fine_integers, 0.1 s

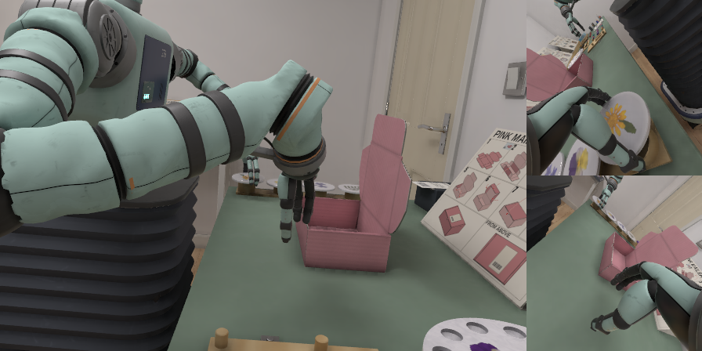R 374 -265 934, 3 7 -100, 34 94 7, 59, tips 12 3 105, 18 75 106, 4 76 106. L 285 355 849, 1 -4 -100, -26 97 -4, 81, tips 13 14 101, 18 -95 101, 3 -93 102. Base. Camera 324 -799 1117, 0 98 -21, 100 1 8
37422,-26538,93388,5358,30797,1092,5923,1246,345,10479,1809,7500,10579,391,7555,10565,28500,35524,84901,-4096,31113,-604,8060,1344,1358,10120,1775,-9506,10055,339,-9339,10214,0,0,0

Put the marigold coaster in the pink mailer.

37419,-26552,93383,5359,30802,1101,5936,1254,329,10499,1807,7518,10578,388,7570,10566,28502,35558,85140,-4095,31124,-595,8060,1244,58,10420,1742,-8297,10411,340,-8840,10314,10,8,0
